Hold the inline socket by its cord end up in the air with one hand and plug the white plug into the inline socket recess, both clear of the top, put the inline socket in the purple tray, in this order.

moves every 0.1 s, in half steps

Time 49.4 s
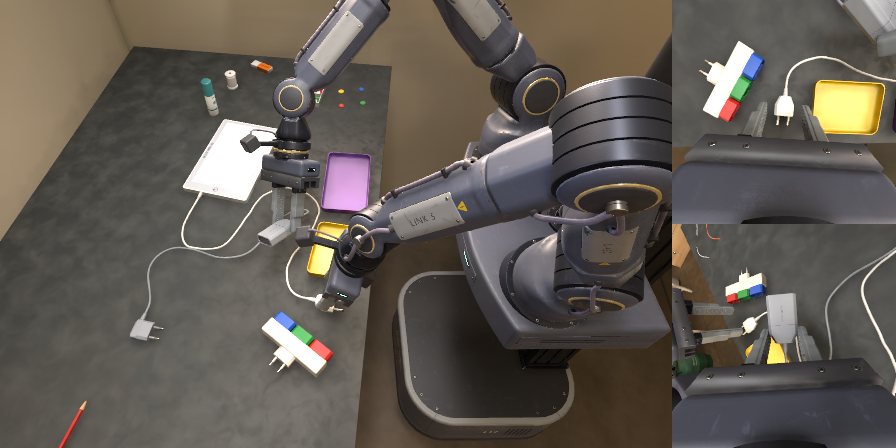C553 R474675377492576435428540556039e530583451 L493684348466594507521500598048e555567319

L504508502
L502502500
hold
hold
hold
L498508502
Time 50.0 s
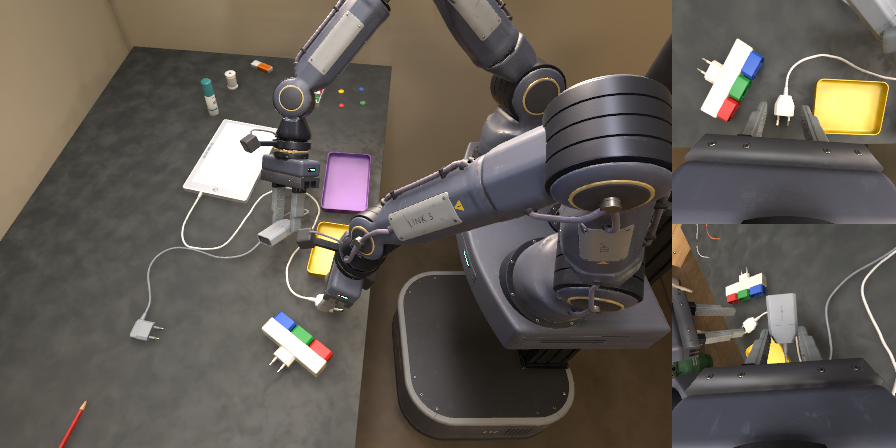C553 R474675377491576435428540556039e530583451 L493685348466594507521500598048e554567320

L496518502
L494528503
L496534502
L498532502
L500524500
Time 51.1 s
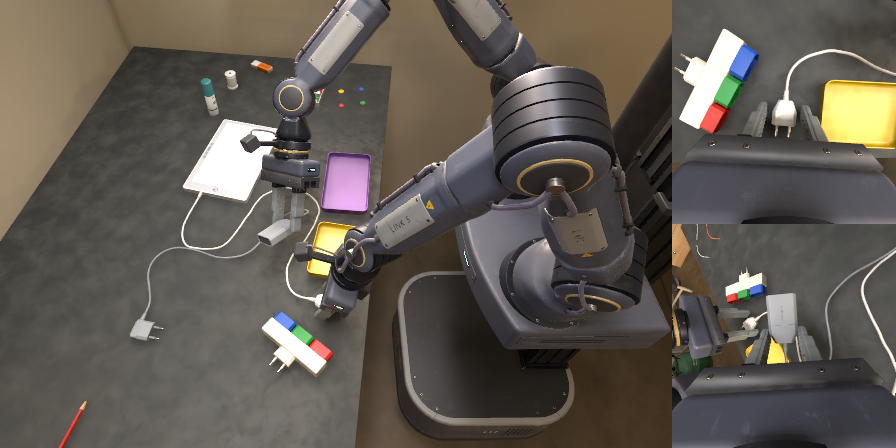C553 R474675377492576435428540556039e530583451 L491694349466594508521500598048e545570327

L502498500500500500460
hold
L502498500500500500464
hold
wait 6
R502496500498500500500 L502494502
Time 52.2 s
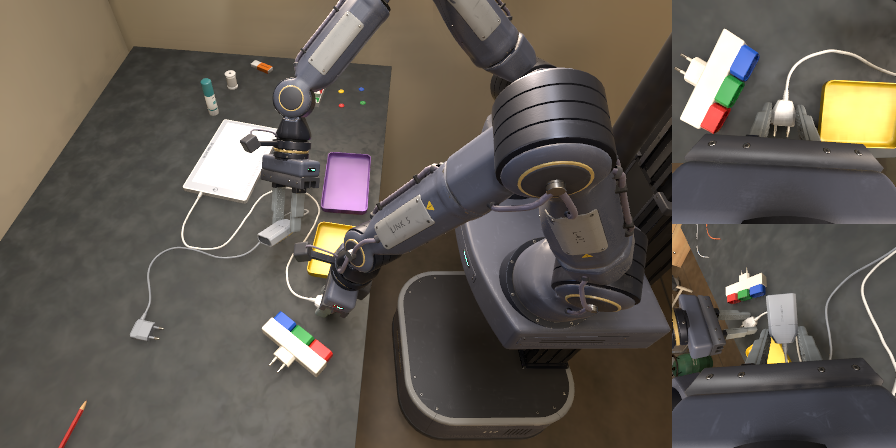C553 R474675377492576435428540556039e530583451 L491694349466594508521500598034e545570327

R502494500496500498500 L500488502
R504492500489500493500 L500470500
R506488497481502490500 L498452500502500502500
R509480493473502487500 L492432503513498505500
R513474493468502483500 L484422506527496507500
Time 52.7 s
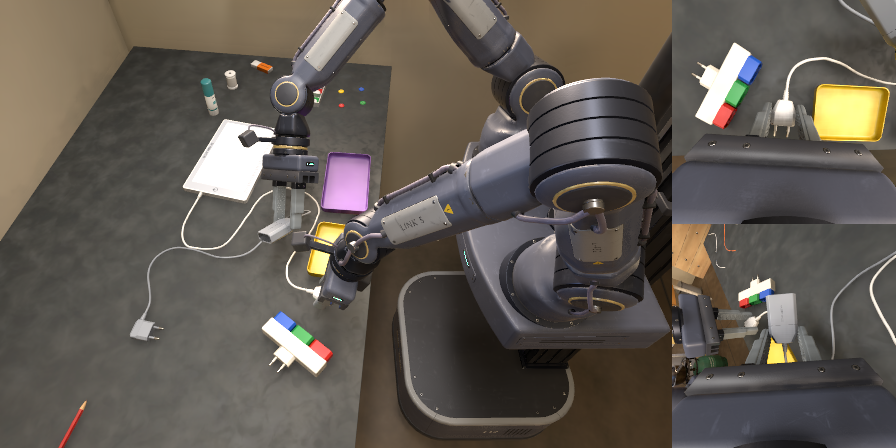C553 R475673376496567426431552551039e528586457 L490684349465593511521497598034e553568318

R513474493468502483500 L479424508537494510500
R516476494470502483500 L475430509543494512500
R519476494470502485500 L473436509548494513500
R519474494470502485500 L471442509548494513500
R519474494470504485500 L469444509548492515500
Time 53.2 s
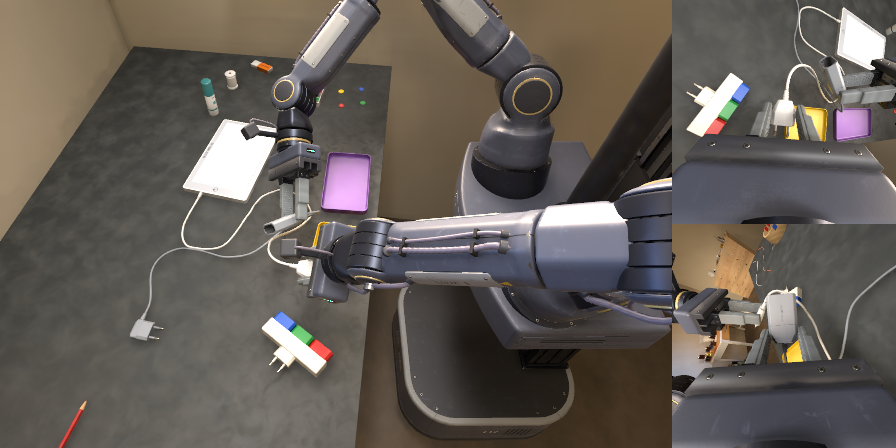C553 R479666375502544410442573535039e527594468 L484666351455579542517462591034e564572296

R519476494470502485500 L467446509548492515500
R521474494470502485500 L469448509548494515500
R521476494472502483500 L469452509548494515500
R522476496472502485500 L469456509550492513500
R521476494470502485500 L469460509550492513500
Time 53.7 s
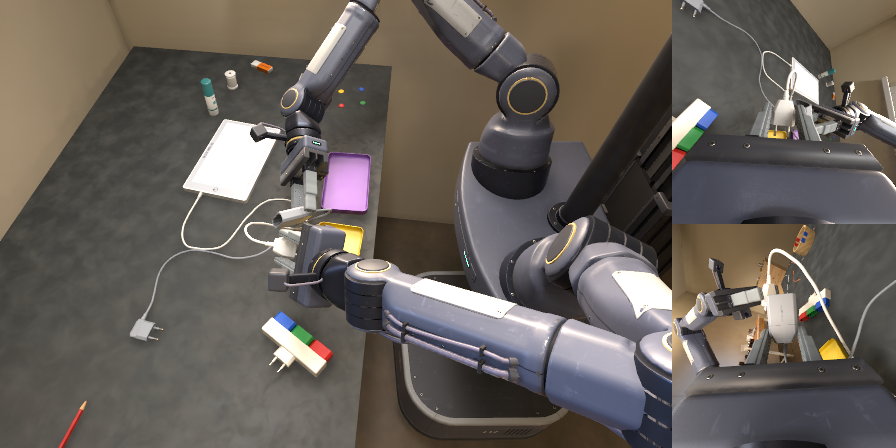C553 R484660373505519402454588514039e525602476 L475653354443548567518429568034e566593272

R519476494470502485500 L471464511548492515500
R519478494470502485500e491552527 L475466511548492515500
R519478494472502485500e493552527 L479470510546494513500
R518480496472502485500e492550521 L483474510546494513500
R514484495477502488500 L487480511539494512500
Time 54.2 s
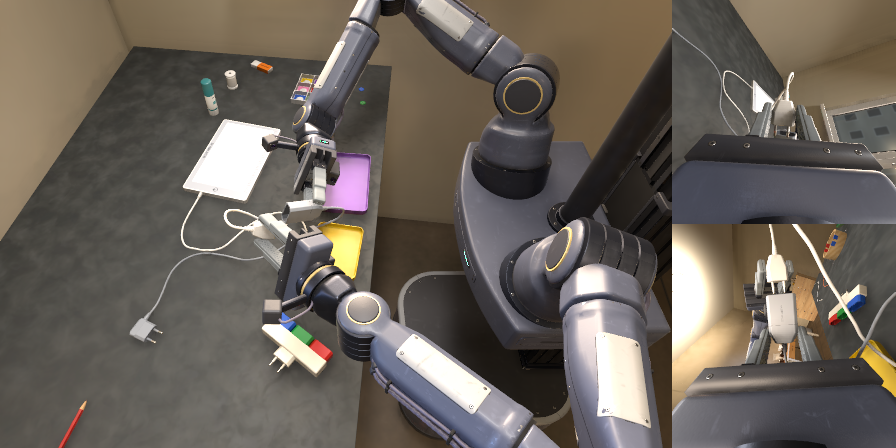C553 R489654371503492400467594491039e524614483 L468645356435510575525409533034e563631258

R514488495483502492500 L491484513533494511500
R513488493489500495500 L498490518523496506500
R513492491494500497500 L502496520512498503500
R511496491 L504498518
R506498495 L505500510
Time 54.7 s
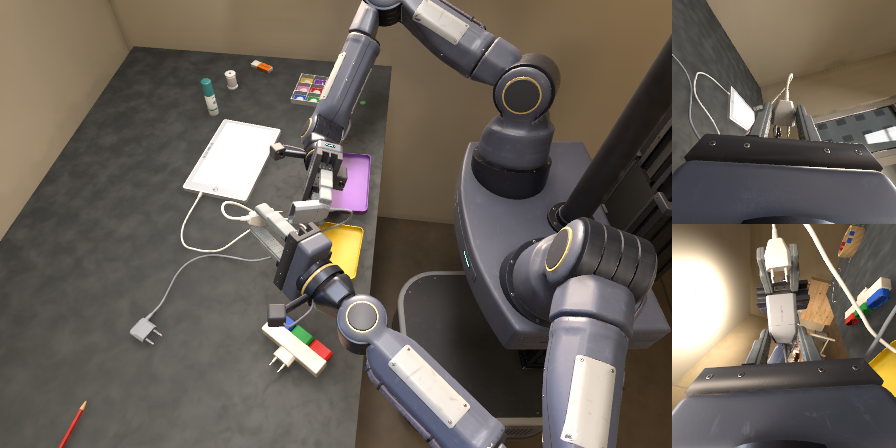C553 R491652369502482402472594482039e522619484 L467643360432493573529406517034e560652260

L505500506
hold
hold
L509502505502500500500
L515504507504500498500
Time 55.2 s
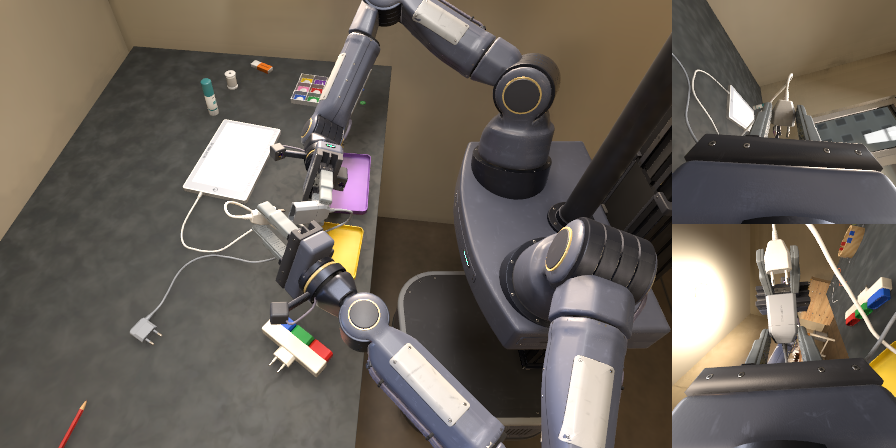C553 R491652368502482402471594482039e522619483 L468643361432492573528406516034e560653260

L523508510
L527510511
L529510513
L525506509
L519504508
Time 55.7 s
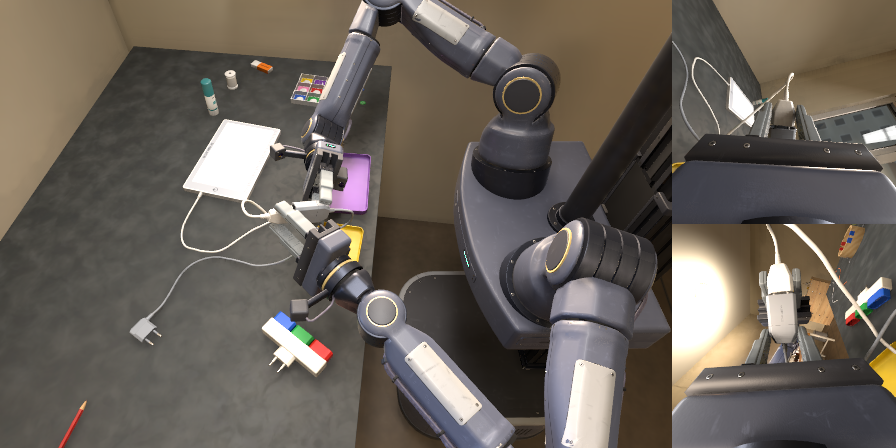C553 R491652368502482402471594483039e522619483 L474646363432492573528405516034e562657259

L517504508
L515504507
L513504505
L513502507
L513502507
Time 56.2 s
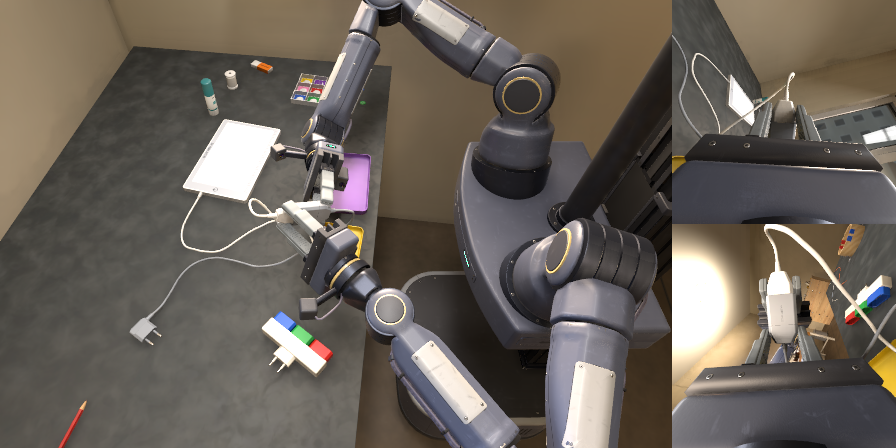C553 R492652369503482402472594482039e522619483 L476647364432492573527405516034e563659259

hold
hold
hold
L509500505498502500510
L509500505498502500505
hold
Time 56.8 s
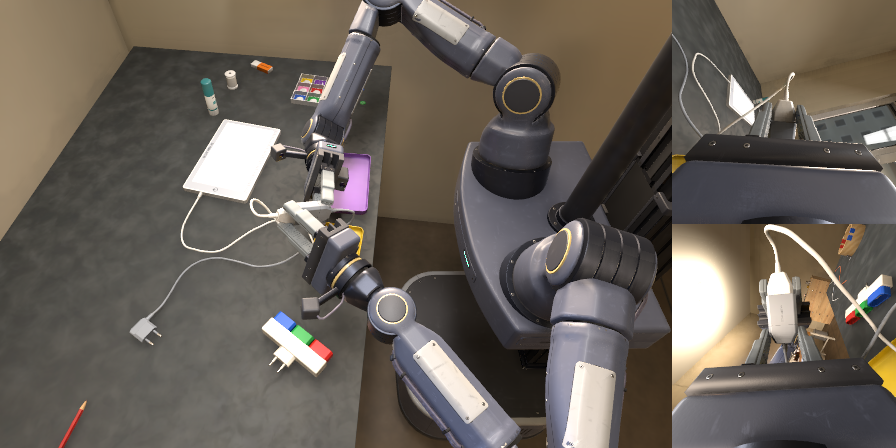C553 R492652369503482402472594482039e522619483 L477647364431492572527405516035e564659259

hold
hold
hold
L500498502
L488492497500502500497
